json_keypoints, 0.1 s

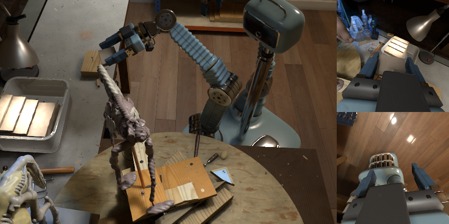R 425 -203 917, 0 0 -100, 0 -100 0, 94. L 289 481 1135, 35 86 -38, 93 -38 -1, 70. Camera -478 920 1933, 44 -42 -79, -67 -74 2
{"right": {"points": [424.8, -202.7, 1036.8, 424.6, -145.8, 916.8, 424.6, -259.8, 916.9]}, "left": {"points": [247.9, 378.2, 1180.3, 331.0, 464.4, 1134.6, 247.7, 498.4, 1135.7]}}

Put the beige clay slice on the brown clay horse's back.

{"right": {"points": [424.7, -202.9, 1036.9, 424.6, -145.9, 916.9, 424.6, -259.9, 916.9]}, "left": {"points": [216.0, 366.5, 1220.4, 291.9, 458.3, 1174.2, 208.3, 486.5, 1177.2]}}
